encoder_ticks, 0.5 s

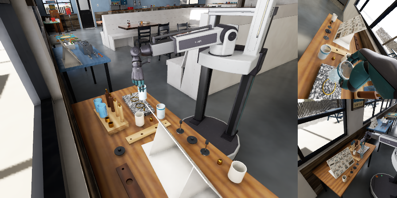R joints 37 83 126 36 -82 -92, 587 -269 188, -1 -1 -100, 64 76 -2, 48, tips 15 16 122, 24 80 123, 6 77 123, -8 29 64, -17 31 57. Torso joints 707. Base. Camera 1213 423 683, -60 -60 -53, -69 72 -4
2469,2989,126,2462,1111,1004,48,15,16,122,24,80,123,6,77,123,-8,29,64,-17,31,57,707,0,0,2048

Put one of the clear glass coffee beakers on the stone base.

2498,2930,153,2462,1144,945,33,15,33,119,23,73,122,6,69,121,-9,29,63,-16,31,57,707,0,0,2048
